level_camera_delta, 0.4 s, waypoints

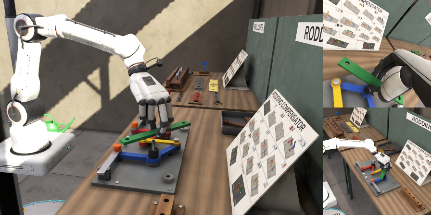R -8 347 831, 4 100 -1, 55 -3 -83, 27, tips 21 42 176, 33 89 178, 9 90 178, -14 61 80, -31 59 72. Base. Camera 1341, 1 31 95, 100 -2 0

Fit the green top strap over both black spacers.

R504498557499449503485t501520494i499491497m500489495r500500500l501500500
